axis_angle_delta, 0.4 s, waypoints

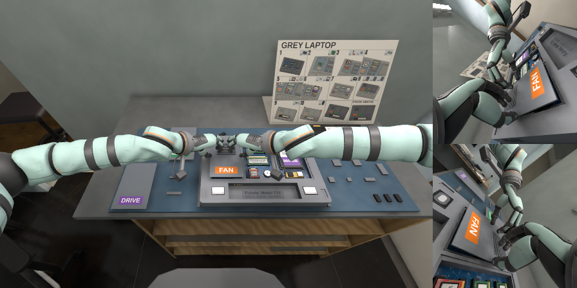R 490 -66 65, 27 23 -94, 43 84 33, 22, tips 13 21 105, 20 56 105, 5 56 105. L 490 7 64, 27 -24 -93, -45 83 -34, 20, tips 14 -23 104, 20 -56 105, 5 -55 105. Base. Head 0 43. Camera 141 -1 524, 64 0 -77, 0 -100 0

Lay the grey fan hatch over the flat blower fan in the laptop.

right position: -0.2 -0.5 -0.3; rotation: 0.20 -0.98 0.00 3.1; gripper: 0.2; thumb: 0.5 1.4 -0.4; middle: 0.0 0.0 0.0
left position: -0.2 0.2 -0.3; rotation: -0.07 -0.99 0.11 2.9; gripper: 0.2; thumb: 0.4 -1.0 -0.3; index: 0.0 0.1 0.0; middle: 0.0 0.0 0.0
base: 0.0 0.0 0.0
